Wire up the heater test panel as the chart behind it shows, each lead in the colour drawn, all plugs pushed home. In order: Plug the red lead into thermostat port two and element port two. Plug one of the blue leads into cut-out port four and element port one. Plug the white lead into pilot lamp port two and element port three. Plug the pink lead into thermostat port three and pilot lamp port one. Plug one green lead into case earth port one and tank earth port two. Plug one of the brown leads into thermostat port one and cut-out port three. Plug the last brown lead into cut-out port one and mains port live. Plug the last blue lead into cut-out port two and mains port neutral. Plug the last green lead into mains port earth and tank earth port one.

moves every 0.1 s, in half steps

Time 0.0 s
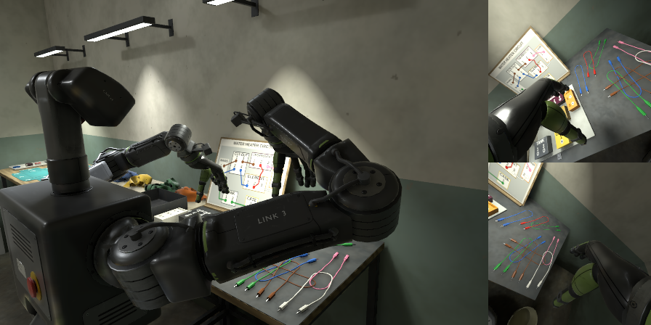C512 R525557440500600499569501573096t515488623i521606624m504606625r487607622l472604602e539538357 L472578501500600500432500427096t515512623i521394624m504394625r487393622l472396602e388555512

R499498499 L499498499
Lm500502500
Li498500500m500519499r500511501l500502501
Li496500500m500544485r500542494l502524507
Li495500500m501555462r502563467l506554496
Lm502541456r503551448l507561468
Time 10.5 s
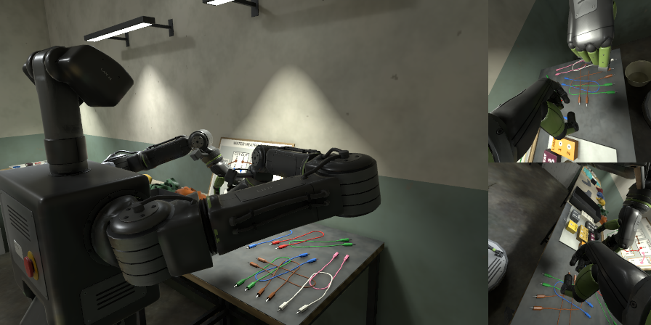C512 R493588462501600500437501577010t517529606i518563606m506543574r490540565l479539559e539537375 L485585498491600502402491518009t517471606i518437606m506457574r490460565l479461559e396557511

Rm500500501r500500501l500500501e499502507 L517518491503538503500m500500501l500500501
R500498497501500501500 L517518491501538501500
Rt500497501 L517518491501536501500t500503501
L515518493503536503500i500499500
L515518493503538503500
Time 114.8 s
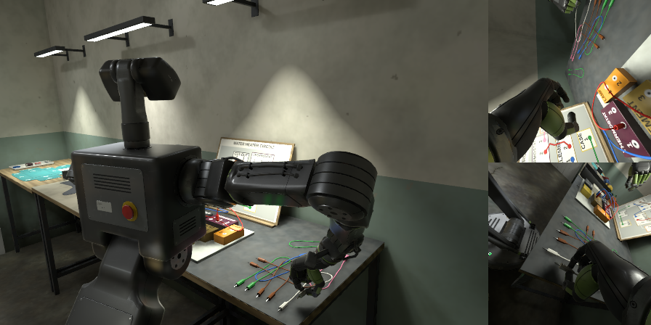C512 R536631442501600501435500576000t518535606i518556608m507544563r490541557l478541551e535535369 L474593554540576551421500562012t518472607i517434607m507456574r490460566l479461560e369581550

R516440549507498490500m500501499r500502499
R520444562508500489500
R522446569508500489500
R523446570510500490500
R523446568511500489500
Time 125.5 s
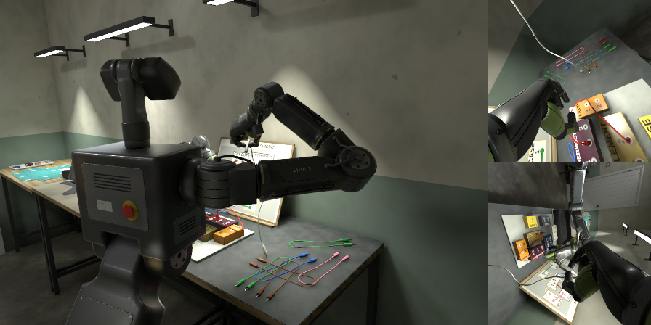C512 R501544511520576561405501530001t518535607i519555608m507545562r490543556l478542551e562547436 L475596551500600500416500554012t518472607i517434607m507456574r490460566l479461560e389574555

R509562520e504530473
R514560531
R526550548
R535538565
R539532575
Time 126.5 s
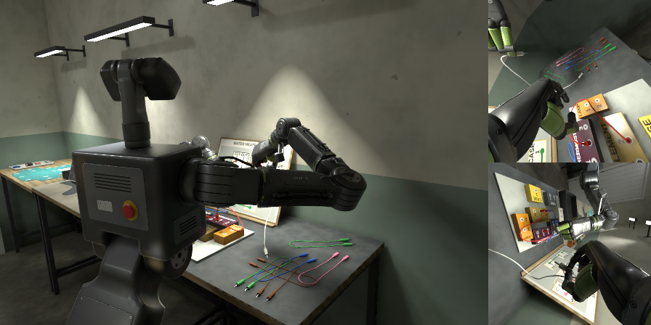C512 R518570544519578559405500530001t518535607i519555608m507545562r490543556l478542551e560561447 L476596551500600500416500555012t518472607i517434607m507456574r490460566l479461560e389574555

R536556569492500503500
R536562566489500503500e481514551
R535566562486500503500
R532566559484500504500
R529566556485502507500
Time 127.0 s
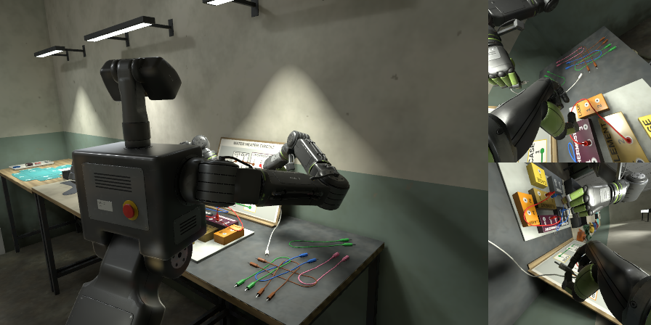C512 R528588562516586549405501530001t518535607i519555608m507545562r490543556l478542551e553565462 L476596551500600500416500555012t518472607i517434607m507456574r490460566l479461560e389574555

R527562552486502506500
R520546539489500503500
R513528524493500501500
R504510510 L497498497
R500500500
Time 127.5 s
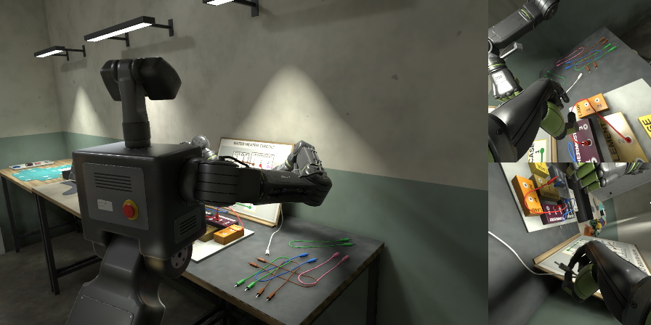C512 R533600571513591540405500530001t518535607i519555608m507545562r490543556l478542551e546567473 L475596552500600500416500555012t518472607i517434607m507456574r490460566l479461560e389574555

hold
hold
hold
hold
hold
R501496499
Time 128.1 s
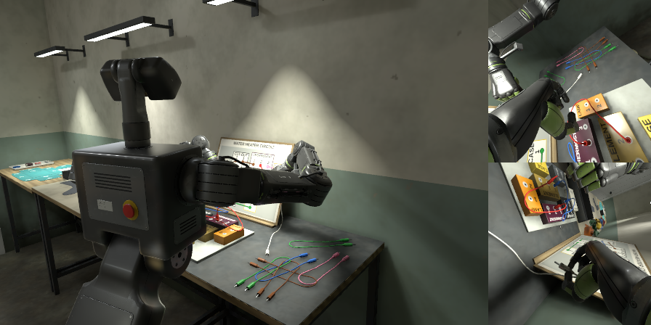C512 R533600571513590541405500530001t518535607i519555608m507545562r490543556l478542551e546567473 L475596551500600500416500554012t518472607i517434607m507456574r490460566l479461560e389574555

hold
Rt499509496i502490493
hold
hold
hold
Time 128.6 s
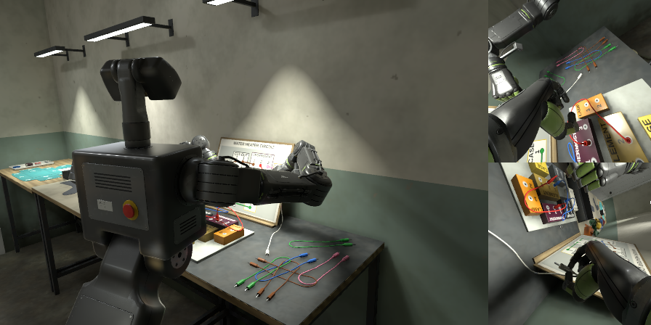C512 R533600571513590541405500530001t517535607i519556608m507545562r490543556l478542551e546567473 L475596551500600500416500554012t518472607i517434607m507456574r490460566l479461560e389574555

L511508489500496500500
L525520477500492500500
L543532461501488499500e525514494
L558542450501482499500
L565548443500480500500
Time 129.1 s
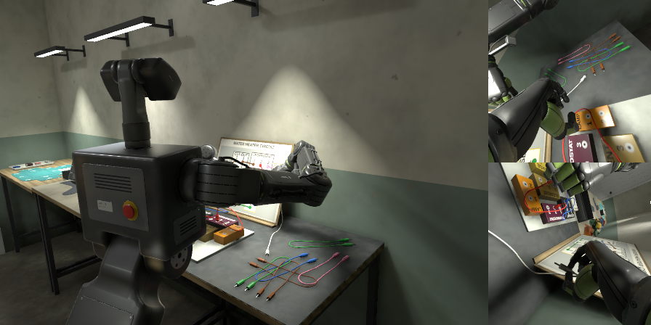C512 R533600571513590541405500530001t517535607i519556608m507545562r490543556l478542551e546567473 L487605543500600500410500544012t518472607i517434607m507456574r490460566l479461560e394578553

L566550444500480500500
L566550444501480499500
L566548444501480499500
L565550443500480497500
L563550444500480497500
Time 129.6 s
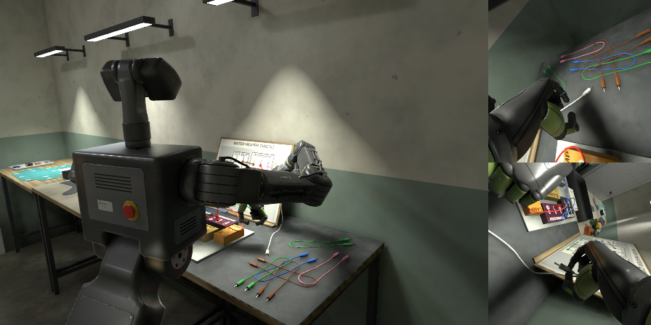C512 R533600571513590541405500530001t517535607i519556608m507545562r490543556l478542551e546567473 L506620528500600500404500527012t518472607i517434607m507456574r490460566l479461560e409585546

L559546449501480499500
L555540453501482499500
L542530463500488500500
L527520476501492499500
L510508490
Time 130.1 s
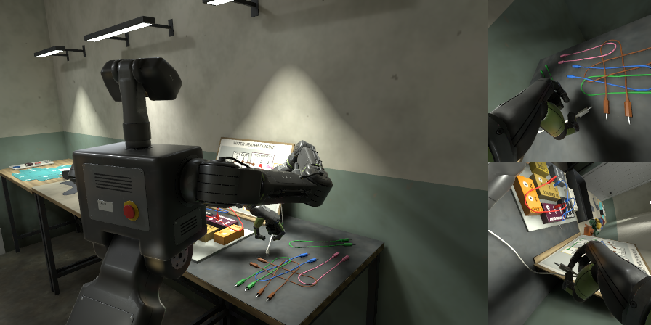C512 R534600571513590541405500530001t517535607i519556608m507545562r490543556l478542551e546567473 L518629519499600500401499515012t518472607i517434607m507456574r490460566l479461560e421591538

L500500497
hold
hold
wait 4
L496496499
hold
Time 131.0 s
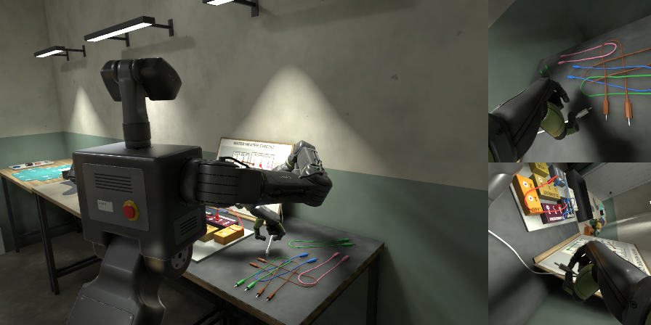C512 R533600571513590541405500530001t517535607i519556608m507545562r490543556l478542551e546567473 L518629518500600500401500514012t518472607i517434607m507456574r490460566l479461560e421591537

hold
hold
L496518501499496499500
L493538504497494500500
L493548504499494501500
L493544501500496500500
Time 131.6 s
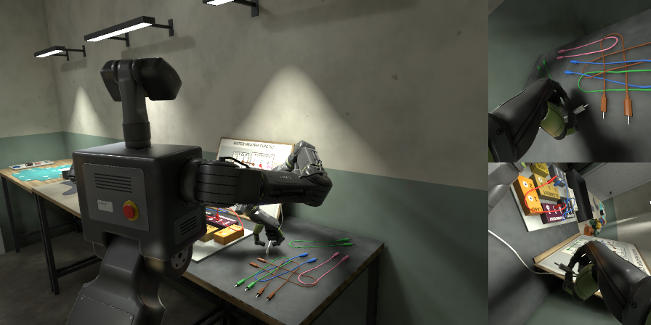C512 R533600571513590541405500530001t517535607i519556608m507545562r490543556l478542551e546567473 L517636519499600499401500511012t518472607i517434607m507456574r490460566l479461560e420594536

L496534499e494510494
L497524500
L497512500
hold
Li500500501
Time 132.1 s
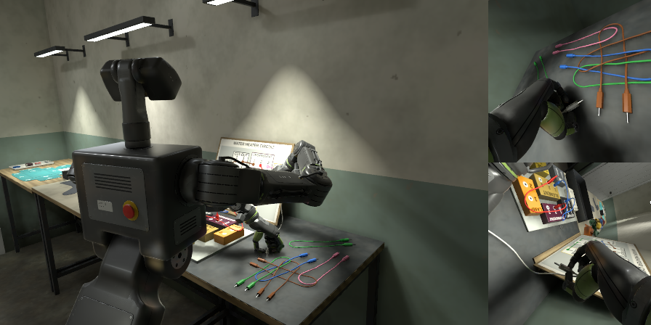C512 R533600571513590541405500530001t517535607i519556608m507545562r490543556l478542551e546567473 L517642519500600499401500510012t517472606i517434607m507456574r490460566l479461560e419596535

Rt502509496
hold
L499500499
L499498499t500495500i500504501
Li500504501
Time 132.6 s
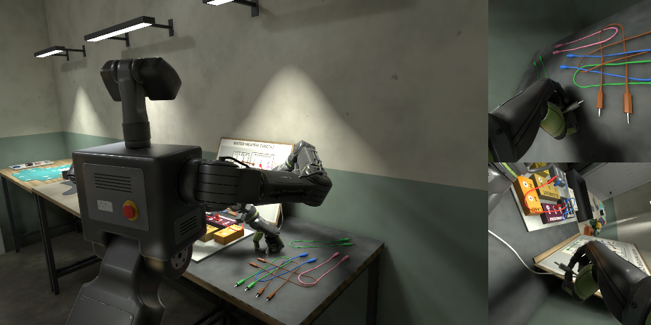C512 R533600571513590541405500530001t518535607i519555608m507545562r490543556l478542551e546567473 L517641519500600499401500510009t518470606i518436608m507456574r490460566l479461560e419596535

L496498499i501505500
L496498499t500498500i501505500
Li501505500
Lt500498500i500505500
Lt500497500i500505500
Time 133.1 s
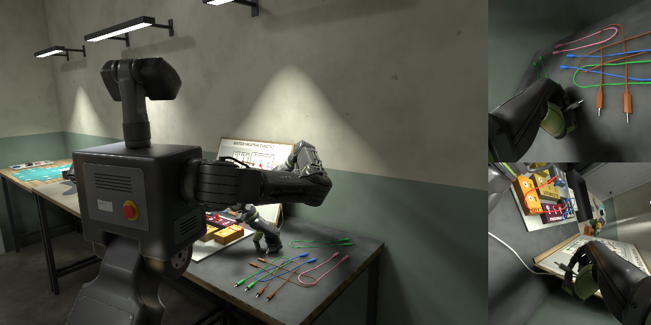C512 R533600571513590541405500530001t518535607i519555608m507545562r490543556l478542551e546567473 L517641519500600499401500510002t517467607i518443608m507456574r490460566l479461560e419596535

Lt500500499i500501499
Lt501498498i501502498m500500498r500500498l500499498
Lt501495497i501505497m500500497r500500497l501500497
Lm500500497r500500497l501499497
L497500500t500494498i501506498m500500497r500500497l501499497
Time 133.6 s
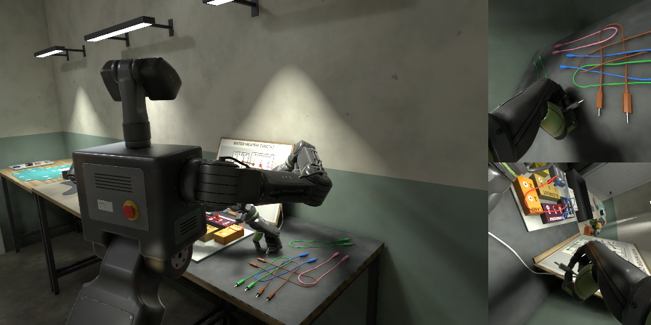C512 R533600571513590541405500530001t518535607i519555608m507545562r490543556l478542551e546567473 L517642519500600499401500510001t518466606i519444607m507456571r490460563l479460557e419596535

L497504500m500500497r500500497
Lm500500497r500500497l500500498
L496504499500498500500m500500497r500500497l500500498
Lm500500497l500500498
Lm500500497r500499497l500499498
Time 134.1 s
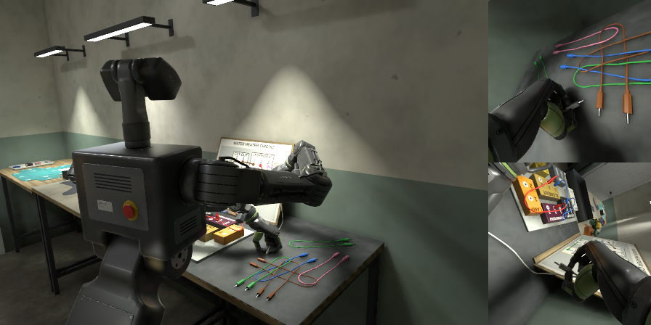C512 R533600571513590541405500530001t518535607i519555608m507545562r490543556l478542551e546567473 L517642519500600499400500509001t518466606i519444607m507456566r490460559l479460553e418596535

L497500500t501493497i501507497m500500497l500499498
L497484500t501491496i501508496
L496460501503502500500m500499498r499499499l500499499
L492432509508504497500t501490495i502509495
L487412516514506497500r500499499
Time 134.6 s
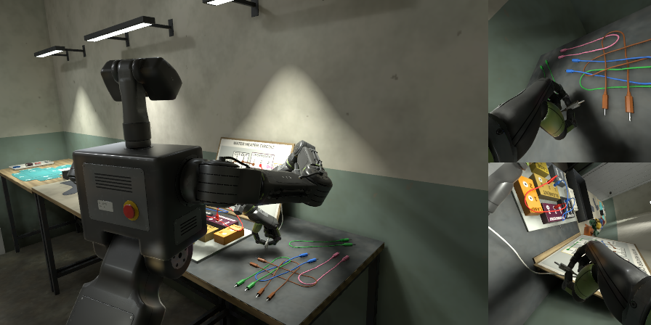C512 R533600571513590541405500530001t518535607i519555608m507545562r490543556l478542551e546567473 L516631521501600504401501511001t518465606i520444608m507455563r490458557l478458551e418593537

L485400524518508496500
L482398527521510496500
L480396528523510494500i499509495r499499499
L482396530524510493500e495438534
L482396530524510493500
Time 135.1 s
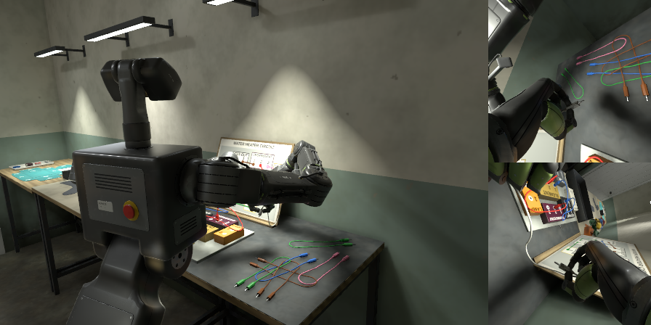C512 R533600571513590541405500530001t518535607i519555608m507545562r490543556l478542551e546567473 L512603529508597524402503521000t517465606i519444608m507455563r490457556l478458551e417579547

L482398530523510494500
L482398530521510493500
R496496499 L482398530523508491500
R490482499503498500500 L479398536524508490500
R484462499507494499500 L475404543524510490500
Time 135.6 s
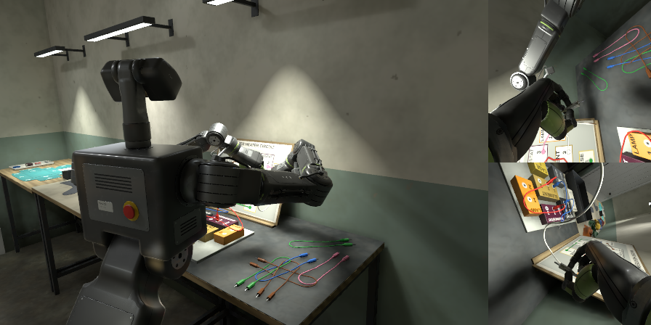C512 R532598571513590542404500529001t518535607i519555608m507545562r490543556l478542551e546567473 L508575540519588544405505530000t517465606i519444608m507455563r489457556l478458551e413563553

R476436502513490498500e506476500 L468414555523510488500
R469418503518488498500 L462426567523510488500
R466408503520486500500 L458442577523510488500
R463408500521486501500 L454456584523508488500
R458416495524484501500 L451470590521508487500
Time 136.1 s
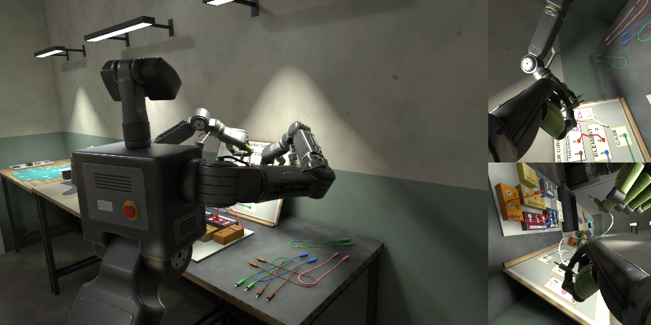C512 R524575573506580559402496517001t518535607i519555608m507545562r490543556l478542551e548561473 L497558561532574559409507540000t517465606i519444608m507455563r489457556l478458551e398556558

R452430489524482501500 L449480592521508487500
R436454491524484504500 L449490592518508487500
R422480499524486504500 L451500592518508487500
R414500511517488503500e486522514 L451512592520508486500
R408510522514490503500e479518524 L451520592520508486500
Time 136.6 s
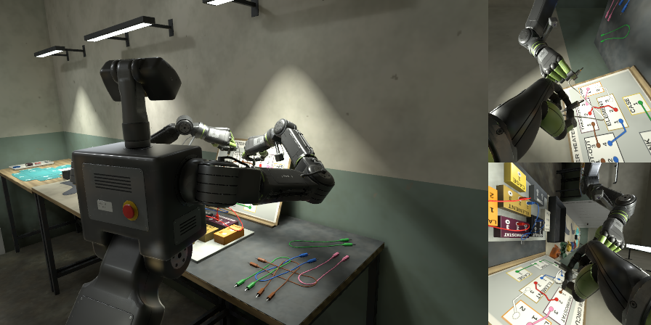C512 R504567573495567574400491502001t518535607i519555608m507545562r490543556l478542551e548564472 L484557587545557569413510549000t517465606i519444608m507455563r489457556l478458551e378563557

R411514525511492503500 L451524590520506486500
R421514521509494503500 L455522580518506487500
R441508515509494503500t500509496i502490494 L467518560514504491500
R463504509 L481510537510502493500
R484502502 L493504516
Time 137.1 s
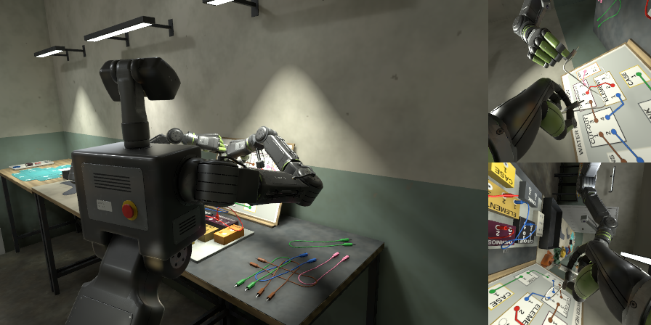C512 R487570578490562578401489497000t517535606i521555608m507545562r490543556l478542551e542569479 L474562604553544573416511553000t517465606i519444608m507455563r489457556l478458551e368569554

R496500496501500501500
hold
L501498496
hold
hold
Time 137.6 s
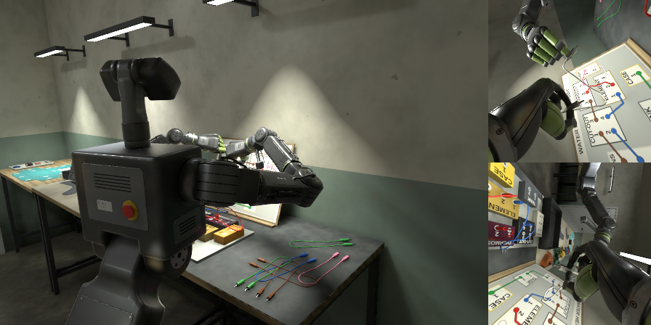C512 R487570578490561578401488497000t517535606i521555608m507545562r490543556l478542551e541569479 L474562604552544573416511553000t517465606i519444608m507455563r489457556l478458551e368570554

L501498496
L503498494500502500500
R501498496
Lt502491496r500499500
hold
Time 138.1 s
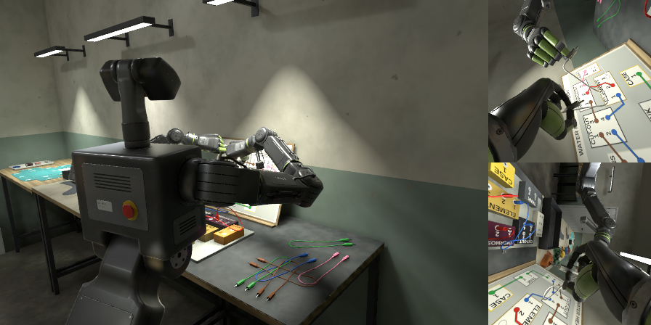C512 R487570578490561578401488496000t517535606i521555608m507545562r490543556l478542551e541569478 L475562604553544573417511554001t518465606i519444608m507455563r490457556l478458551e368570554

hold
hold
Rt503509496 B492497500
B477493499
L500492489 B463488499
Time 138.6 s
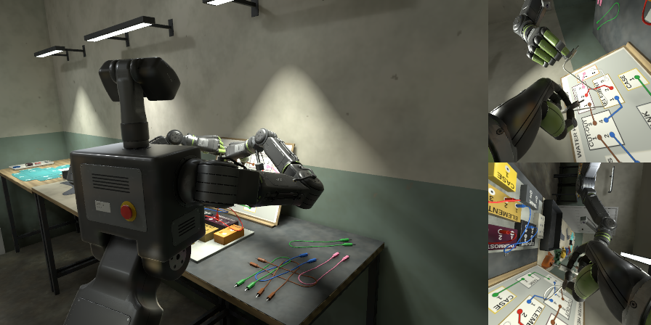C512 R486571573490562578401488497000t518535606i521555608m507545562r490543556l478542551e541569474 L474564599553545572417512554001t518465606i519444608m507455563r490457556l478458551e367570549

B456486499
R500492486 B457486500
B466489499
B482494500
hold
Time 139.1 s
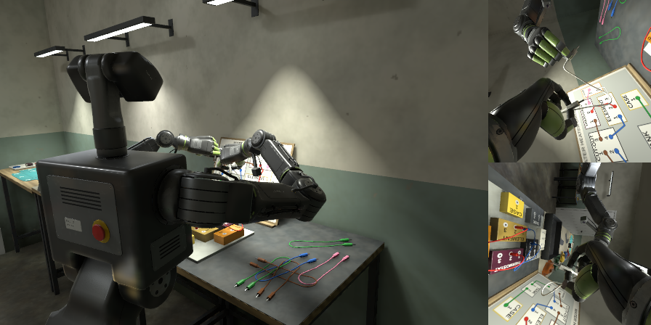C512 R483569551490561579401489497000t518535606i521555608m507545562r490543556l478542551e537569454 L471561577553543573417511555001t518465606i519444608m507455563r490457556l478458551e364570530

hold
hold
hold
hold
hold
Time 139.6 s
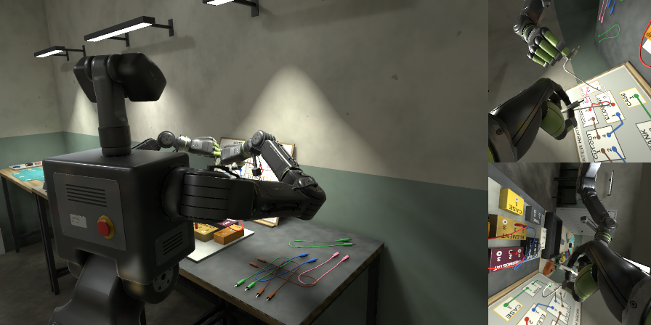C512 R483570554490561578401489497000t518535606i521555608m507545562r490543556l478542551e537569454 L471562580553544572417511554001t518465606i519444608m507455563r490457556l478458551e364570530

hold
hold
hold
hold
hold
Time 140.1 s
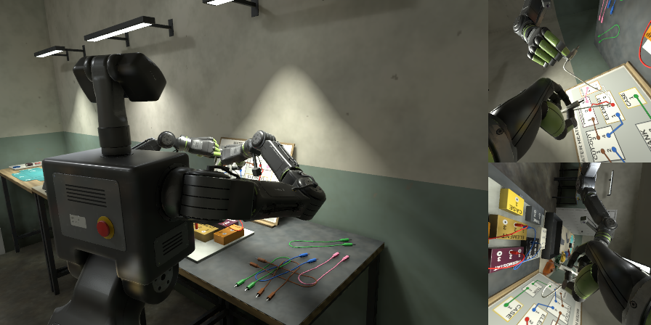C512 R483570554490562578401488497000t518535606i521555608m507545562r490543556l478542551e537569454 L471562580553544572417511554001t518465606i519444608m507455563r490457556l478458551e364570530

hold
hold
Lt501491497i502510494
hold
hold
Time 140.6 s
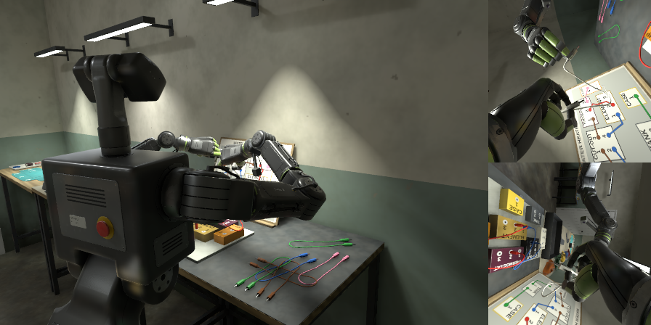C512 R483570554490561578401488497000t518535606i521555608m507545562r490543556l478542551e537569454 L471562580553544572417511554001t518465607i519445608m507455563r490457556l478458551e364570530

hold
hold
R496516493 L496518493
R491538489 L490542487
R489564483 L484568482
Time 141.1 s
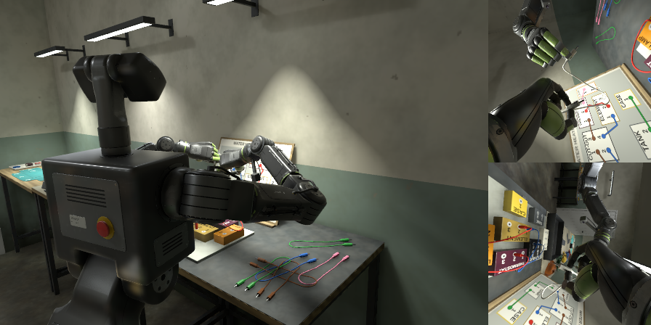C512 R482576553490561578401488497000t518535606i521555608m507545562r490543556l478542551e537572453 L470569578553544572417511554001t518465607i519445608m507455563r490457556l478458551e362572529

R484582479 L480586478
R481594476 L479598476
R480594478 L480600475
R480596478e493546473 L481596476499500499500
R483594478 L481588479
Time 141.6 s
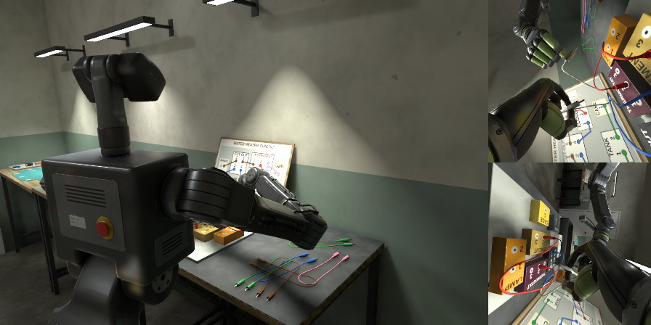C512 R477602547490561578401488497000t518535606i521555608m507545562r490543556l478542551e536586445 L464596573553544572417512554001t518465607i519445608m507455563r490457556l478458551e353583521

R487586482 L486568483
R490574487501498499500 L490544487
R494558492 L496520493
R499540496
R500518497
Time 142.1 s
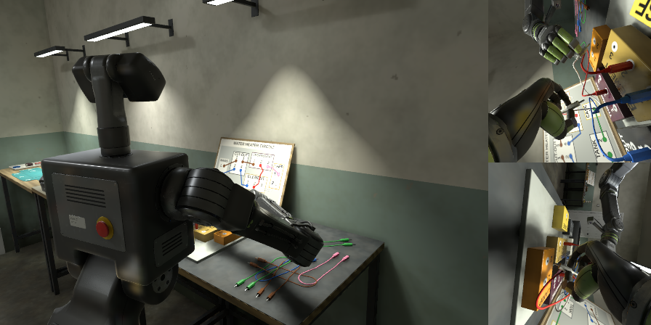C512 R475619545490561579401489496000t518535606i521555608m507545562r490543556l478542551e533595441 L462605571554544572417512554001t518465607i519445608m507455563r490457556l478458551e350587518

Rt503509496
L500498497500498500500
R500498497
hold
hold
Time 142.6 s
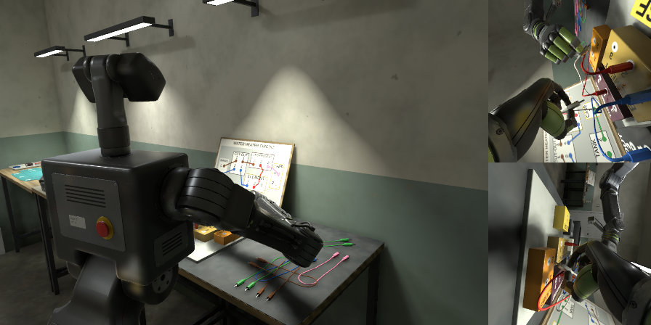C512 R475619545490561579401489496001t520535607i521555608m507545562r490543556l478542551e533595440 L462605571553544573416512554001t518465607i519445608m507455563r490457556l478458551e350587518

hold
hold
hold
R504500496
R507504496
R506504494
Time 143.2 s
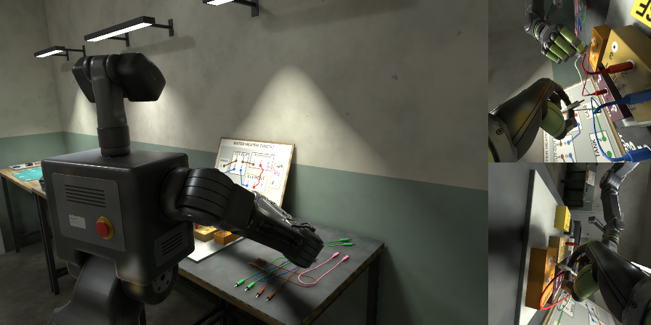C512 R475620545490561579401489496001t520535607i521555608m507545562r490543556l478542551e533595440 L462605571553544573416512554001t518465607i519445608m507455563r490457556l478458551e350587518

R503502497
R500504497
R500506497
R500506497
R500504497
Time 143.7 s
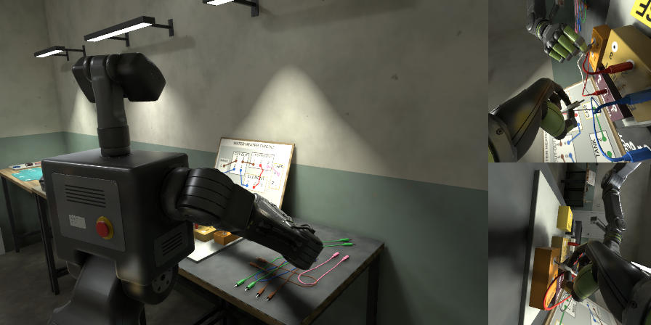C512 R476622545490561579401489496001t520535607i521555608m507545562r490543556l478542551e532596440 L462605571553544573416512554001t518465607i519445608m507455563r490457556l478458551e350587518

R500502497
R500500497
R500498494
R498496490
R498494487
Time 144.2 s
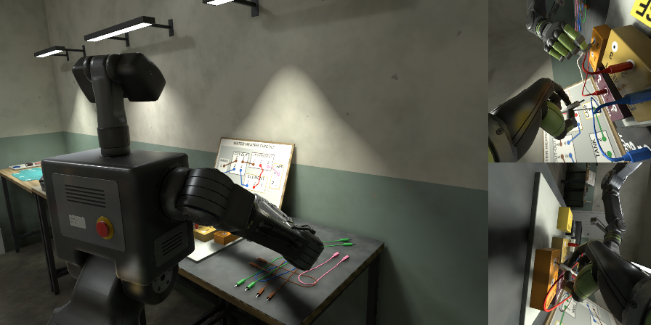C512 R475622544490561579401489496001t520535607i521555608m507545562r490543556l478542551e533596439 L462605571553544573416512554001t518465607i519445608m507455563r490457556l478458551e350587518

R500494486
R501496482
R498496479
R498498479
R500500480
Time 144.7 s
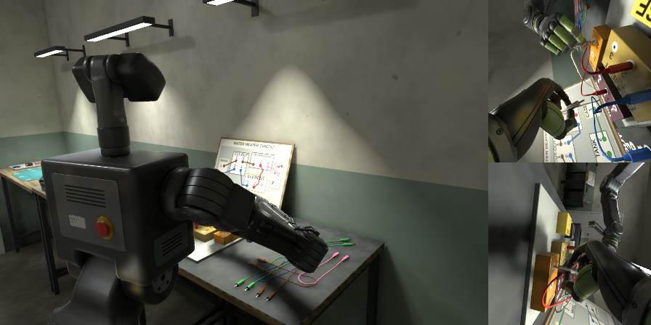C512 R475621540490561579401489496001t519534607i521555609m507545562r490543556l478542551e535596436 L462605571553544573416512554001t518465607i519445608m507455563r490457556l478458551e350587518

R500502486
R499502493
R500504497
R501506499
R501506499
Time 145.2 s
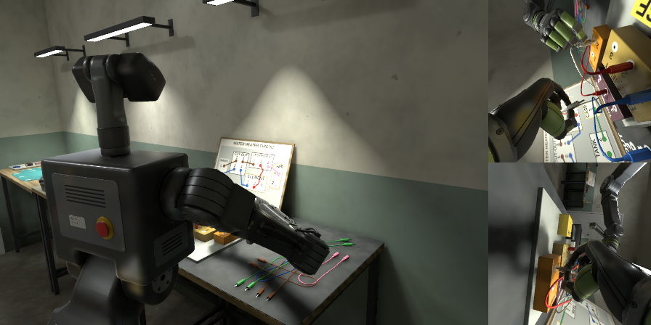C512 R475622539490561579401489496001t519534607i521555609m507545562r490543556l478542551e535597434 L462605571553544573416512554001t518465607i519445608m507455563r490457556l478458551e350587518

R499506499
hold
R500502497
hold
hold
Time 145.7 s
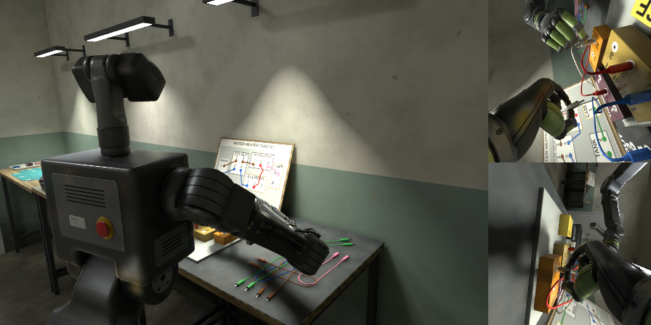C512 R475622538490561579401489496001t519534607i521555609m507545562r490543556l478542551e535597434 L462605571553544573416512554001t518465607i519445608m507455563r490457556l478458551e350587518

R501502496t502513493i500487491m500500501
Rt503522486i502480484m500499502r500500501l500499501
R504506496t504528480i504475478m500499501
R503512497
R500516497t505529479r500500499l501501499
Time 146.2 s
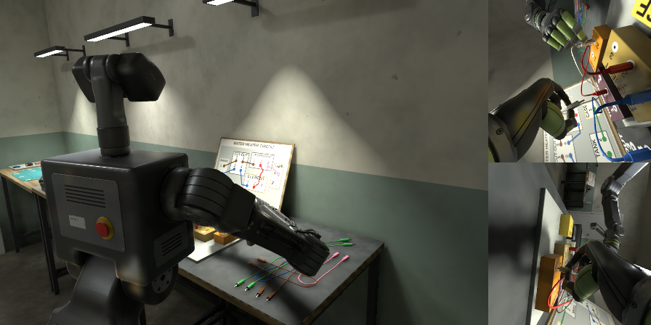C512 R476623538490560579401489496000t518535607i519556608m507544564r490543557l478541552e535597434 L462605571553544573416512554001t518465607i519445608m507455563r490457556l478458551e350587518

R500520497
R500524497m500501499
R501526496497500500500 L501498499
Lt500491495
R503516494
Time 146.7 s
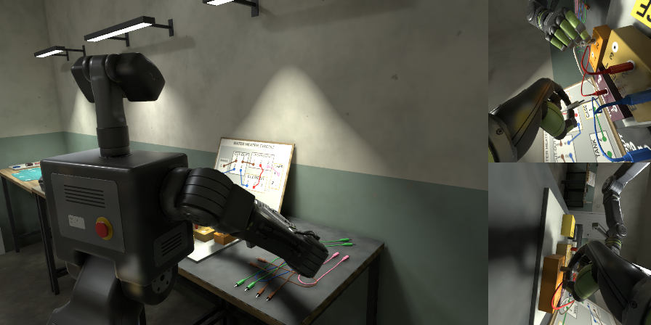C512 R476624538490560579401489496000t518536606i518557609m507545563r490543556l478542551e534598434 L462605571553544573416512554001t518465607i519445608m507455563r490457556l478458551e350587518

R501516496t505527481i507473477
hold
hold
R500516497
hold
